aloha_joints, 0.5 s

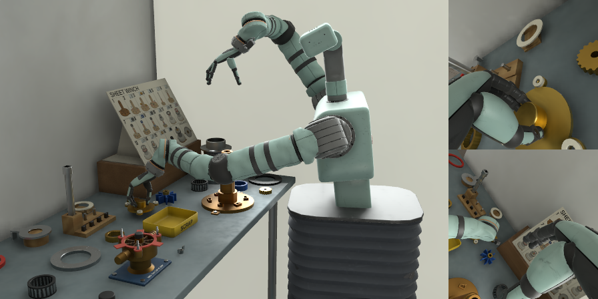R joints 148 49 -87 100 -107 104 -131, 404 -2 442, 0 0 -100, 100 0 0, 81, tips 13 -10 103, 18 89 104, 3 90 105. L joints 75 17 -49 53 53 -95 98, 678 90 44, -1 1 -100, -91 -42 0, 26, tips 12 -18 105, 18 -58 106, 3 -56 105. Torso joints 240. Base. Camera 64 1647 667, 20 -95 -26, -98 -20 -1
[1.301, 0.303, -0.861, 0.918, 0.929, -1.659, 1.718, 0.32, 0.012, -0.018, 0.105, 0.018, -0.058, 0.106, 0.003, -0.056, 0.105, 2.574, 0.861, -1.513, 1.749, -1.866, 1.817, -2.290, 1.00, 0.013, -0.010, 0.103, 0.018, 0.089, 0.104, 0.003, 0.090, 0.105, 0.240, 0.000, 0.000, 0.000]

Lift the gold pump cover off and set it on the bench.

[1.280, 0.290, -0.878, 0.881, 0.889, -1.587, 1.702, 0.14, 0.014, -0.043, 0.097, 0.017, -0.043, 0.101, 0.004, -0.049, 0.102, 2.574, 0.861, -1.512, 1.750, -1.866, 1.817, -2.289, 1.00, 0.013, -0.010, 0.103, 0.018, 0.089, 0.104, 0.003, 0.090, 0.105, 0.241, 0.000, 0.000, 0.000]
